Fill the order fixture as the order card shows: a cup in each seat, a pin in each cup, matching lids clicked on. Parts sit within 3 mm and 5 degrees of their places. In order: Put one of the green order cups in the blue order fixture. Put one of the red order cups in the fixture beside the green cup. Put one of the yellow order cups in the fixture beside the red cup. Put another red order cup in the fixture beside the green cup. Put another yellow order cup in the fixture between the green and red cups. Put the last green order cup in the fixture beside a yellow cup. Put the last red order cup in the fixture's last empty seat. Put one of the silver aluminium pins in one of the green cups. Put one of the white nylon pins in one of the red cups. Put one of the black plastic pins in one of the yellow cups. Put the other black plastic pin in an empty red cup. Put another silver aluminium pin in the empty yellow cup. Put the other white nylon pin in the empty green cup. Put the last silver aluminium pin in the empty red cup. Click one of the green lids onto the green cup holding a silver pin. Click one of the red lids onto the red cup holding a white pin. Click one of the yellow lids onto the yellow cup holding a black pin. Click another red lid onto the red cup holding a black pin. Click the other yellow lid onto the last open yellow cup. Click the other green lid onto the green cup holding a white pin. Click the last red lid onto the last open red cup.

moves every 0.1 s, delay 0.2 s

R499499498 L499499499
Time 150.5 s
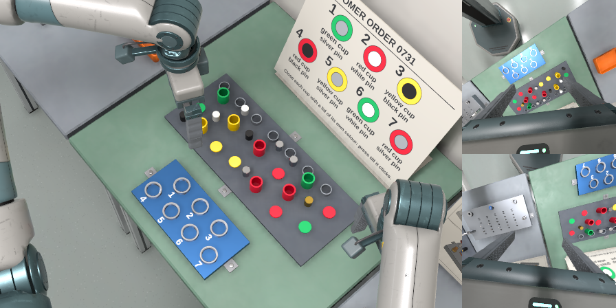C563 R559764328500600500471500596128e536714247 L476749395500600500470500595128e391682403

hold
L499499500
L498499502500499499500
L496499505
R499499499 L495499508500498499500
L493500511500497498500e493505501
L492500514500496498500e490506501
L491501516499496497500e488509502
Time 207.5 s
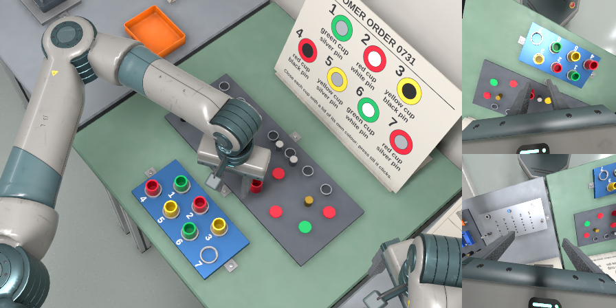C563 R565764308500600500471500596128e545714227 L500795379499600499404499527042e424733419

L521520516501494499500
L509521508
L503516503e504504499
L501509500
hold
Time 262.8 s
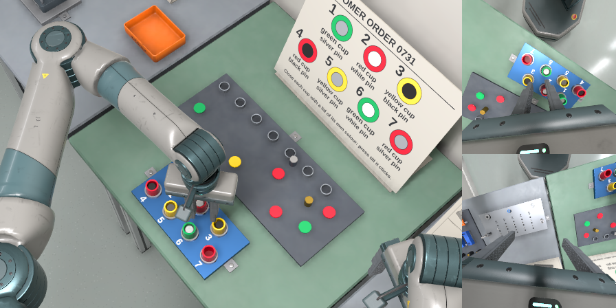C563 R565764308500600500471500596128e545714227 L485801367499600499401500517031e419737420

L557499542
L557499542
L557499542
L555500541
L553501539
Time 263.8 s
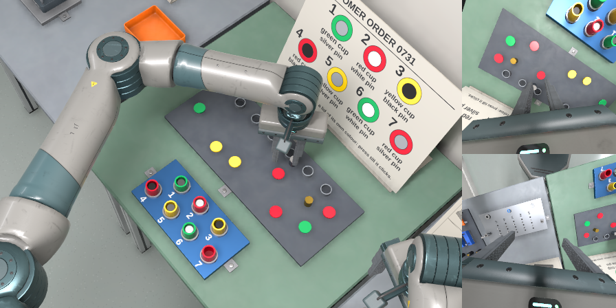C563 R565764308500600500471500596128e545714227 L528802399499600498401499517031e445738414

hold
hold
hold
hold
hold
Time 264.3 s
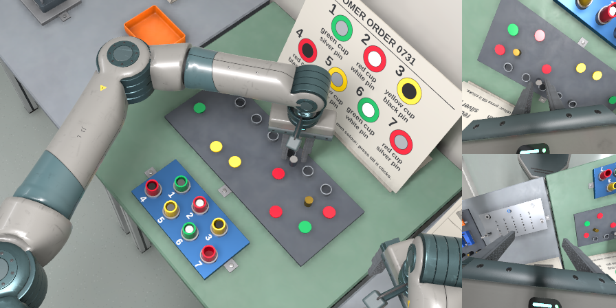C563 R565764308500600500471500596128e545714227 L532806402499600499401500517031e448739413

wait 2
L499502499
L499506499
L499510499
L499512499
L499510499
L500506498
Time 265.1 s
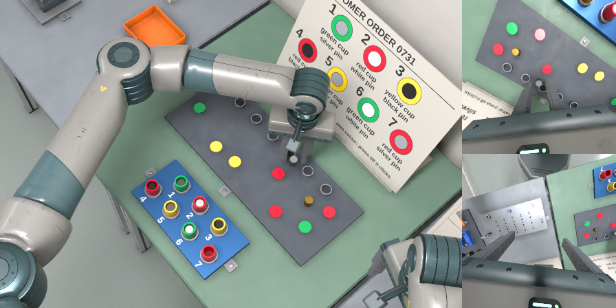C563 R565764308500600500471500596128e545714227 L532808402500600500401500517031e448740413

hold
hold
L499499499
L499499499501500500478
hold
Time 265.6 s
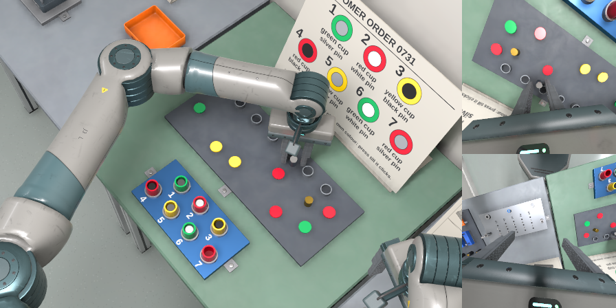C563 R565764308500600500471500596128e545714227 L532811402500600499401500517031e448741413

hold
hold
L499498499500500500493
hold
hold
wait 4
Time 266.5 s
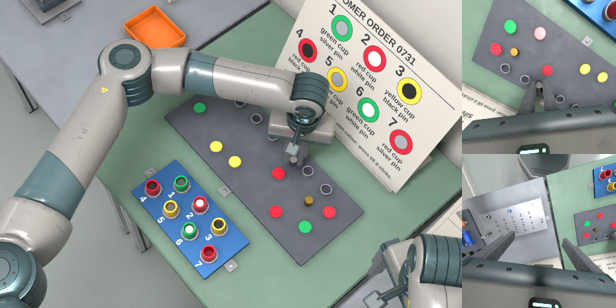C563 R565764308500600500471500596128e545714227 L532811402500600500401500517017e448741413

hold
L499492499
L498484498
L493470492
L486462483
L474465468500500500500
Re499501503 L464474456e480489507
L456485448
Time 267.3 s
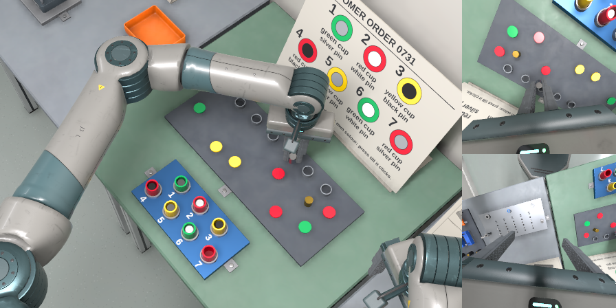C563 R565764308500600500471500596128e545714227 L531804401500600500401500517017e446739413

L452493444
L450497442
L450499442
L450499441
L450499441
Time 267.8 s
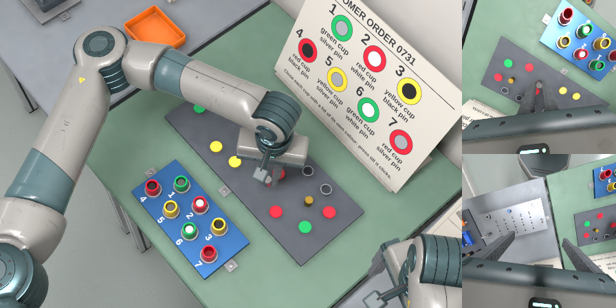C563 R565764308500600500471500596128e545713227 L515797381501600501401501517017e437736416

L451500442e499497500
L454500445
L459501452
L466502460
L476504472
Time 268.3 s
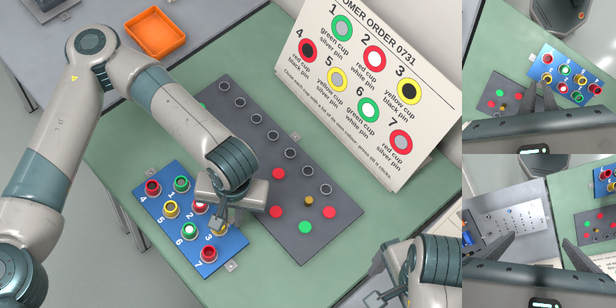C563 R565764308500600500471500596128e545713227 L496797359501600501401501517017e434736417

L485505482
L492504490
hold
hold
hold
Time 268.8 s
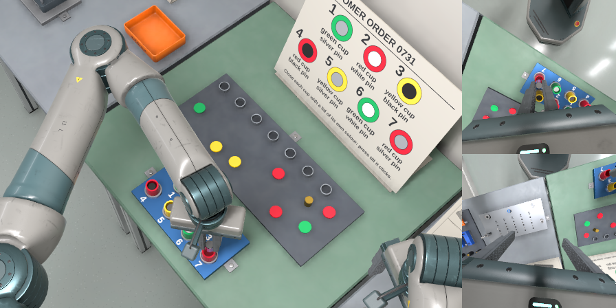C563 R565764308500600500471500596128e545713227 L486799348500600500401500517017e437736416

hold
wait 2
L499503498
L499507498
L499512498
L499515499
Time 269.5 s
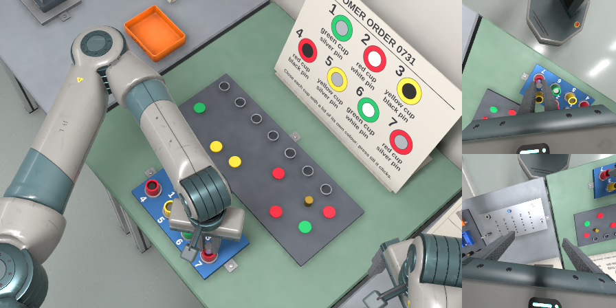C563 R565764308500600500471500596128e545713227 L486800348500600500401500517017e437736416

L499514499
L499511499
hold
hold
hold
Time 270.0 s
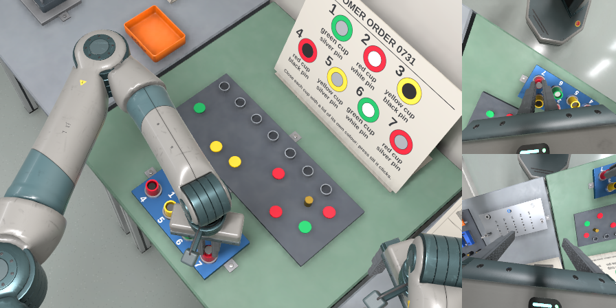C563 R565764308500600500471500596128e545713227 L486805348500600500401500517017e437739416

hold
L500499499500500500512
hold
hold
hold
L499498499
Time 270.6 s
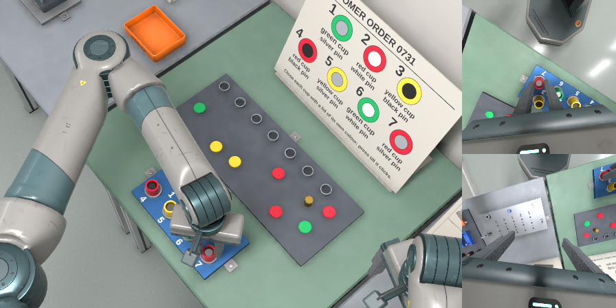C563 R565764308500600500471500596128e545713227 L486806348500600500401500517029e437740416

L499494500
L499490505500500500513
L498488519
L496490536
L495493551
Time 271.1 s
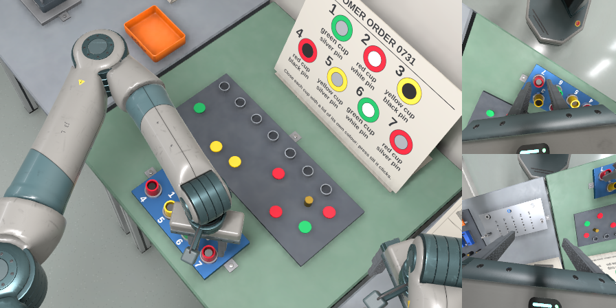C563 R565764308500600500471500596128e545713227 L486804349500600500401500517042e436739416

L494496561
L493497566
L493498568
L493499569
L494499569
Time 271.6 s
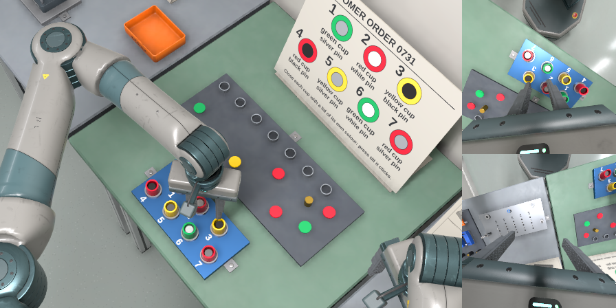C563 R565764308500600500471500596128e545713227 L484802370499600499401500517042e418738420

L494499569
L493499569
L493499569
L493498569
L494498569
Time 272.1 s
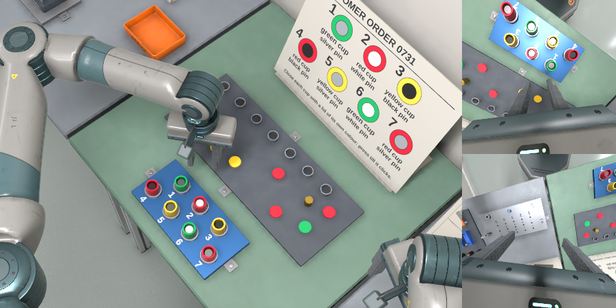C563 R565764308500600500471500596128e545713227 L482802398499600499401500517042e401738420

L494499568
L494502565e497498501
L494506560e500499501
L496513548e502500501
L497518534e504503501
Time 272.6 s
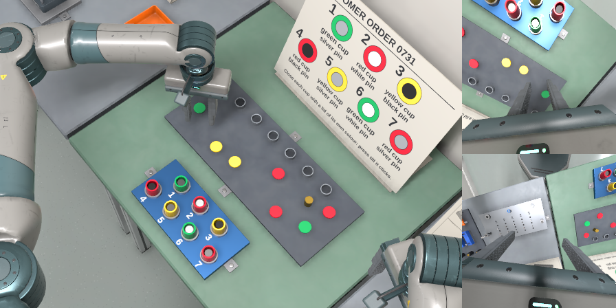C563 R565764308500600500471500596128e545713227 L480802426499600499401500517042e395738419

L499519519e504503501
L499515509
L500509503
hold
hold
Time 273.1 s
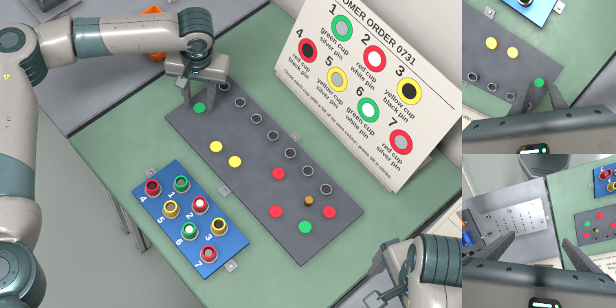C563 R565764308500600500471500596128e545713227 L479809437499600499401500517042e396739419

hold
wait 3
L499502499
L499505499
L499509499
L499509499
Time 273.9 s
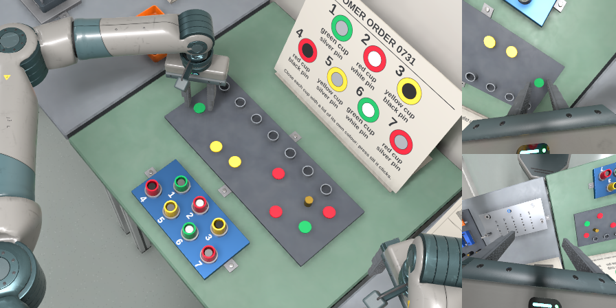C563 R565764308500600500471500596128e545713227 L479811438500600500401500517042e396739419

L499507498
hold
hold
L500499499500500499487
hold
